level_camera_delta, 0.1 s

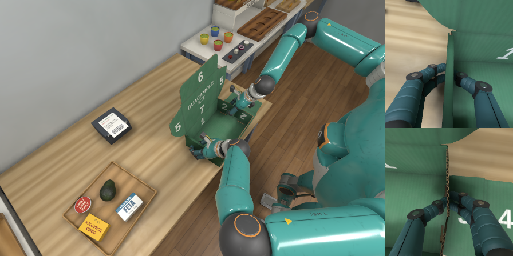R 169 711 576, -40 89 21, 48 0 88, 0, tips 0 -7 144, 12 7 146, -12 6 146. L 8 708 377, -57 70 42, 59 -1 81, 4, tips 0 10 144, 12 -11 146, -12 -11 146. Base. Camera 1564, -1 83 56, 100 1 0

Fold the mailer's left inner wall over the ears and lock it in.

R500501500499500499500t500520489i500488495m500475484 L500501500500500500496t500479488i500518492m500518492 B498504496
